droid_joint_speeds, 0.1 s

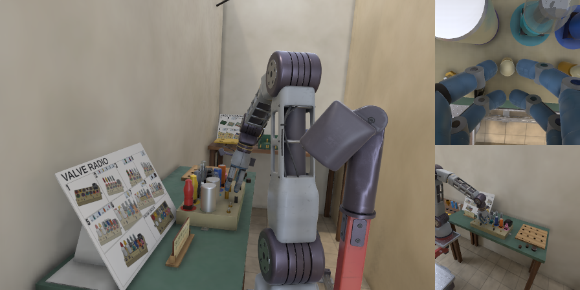R joints 73 5 116 16 57 3, 501 -399 79, 24 1 -97, 9 -100 1, 19, tips 18 -18 146, 18 17 146, -18 9 145, -18 -10 145. Torso joints 217. Base. Camera 406 629 426, 15 -97 -18, -99 -16 4

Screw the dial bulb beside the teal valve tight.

[-0.06, 0.33, -0.44, -0.13, 0.56, -1.93, 0.83, 0.000, 0.000, 0.000, 0.000, 0.000, 0.000, 0.000, 0.042, 0.009, 0.000, -0.043, 0.009, 0.000, 0.000, 0.000, 0.00]
